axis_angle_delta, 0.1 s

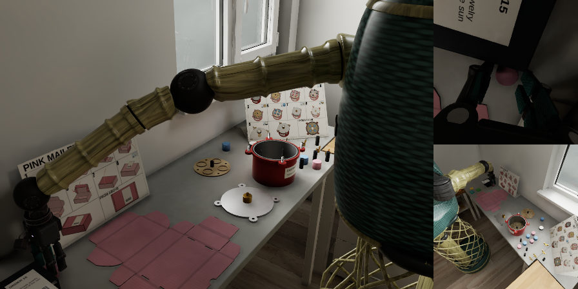R 908 160 48, -1 -1 -100, 95 -33 0, 48. Base. Camera 225 800 810, 26 -86 -44, -96 -29 0

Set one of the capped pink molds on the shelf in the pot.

position: 0.0 0.1 -0.9; rotation: -0.20 -0.98 0.02 0.2
base: 0.0 0.0 0.0
